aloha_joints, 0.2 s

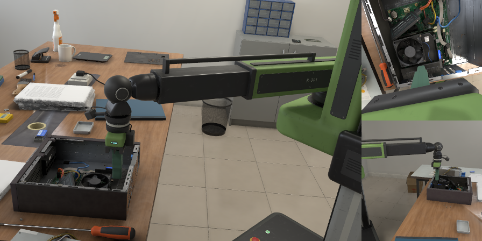R joints -71 257 0 -90 26, 298 737 92, 1 0 -100, 71 -70 1, 0. Torso joints 598. Camera -467 1275 689, 64 -65 -41, -69 -72 8
[-1.247, 0.257, -0.006, -1.571, 0.455, 0.00, 0.598]

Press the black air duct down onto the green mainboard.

[-1.247, 0.257, -0.005, -1.571, 0.455, 0.00, 0.597]
